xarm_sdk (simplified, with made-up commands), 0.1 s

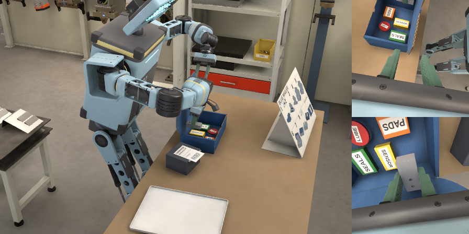R 361 -74 111, -18 1 -98, -2 -100 0, 30. L 315 209 225, 0 -71 -71, -100 1 -1, 40. Base. Camera 796 -1691 1148, -27 82 -51, 95 31 0
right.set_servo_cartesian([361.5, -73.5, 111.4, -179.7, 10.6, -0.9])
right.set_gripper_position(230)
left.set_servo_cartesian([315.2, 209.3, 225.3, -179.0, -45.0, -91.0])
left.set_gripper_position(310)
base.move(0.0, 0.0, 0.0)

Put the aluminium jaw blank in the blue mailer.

right.set_servo_cartesian([361.3, -75.0, 92.7, -179.8, 10.6, -0.9])
right.set_gripper_position(3)
left.set_servo_cartesian([315.2, 209.6, 225.4, -179.0, -45.0, -91.0])
base.move(0.1, 0.1, 0.0)
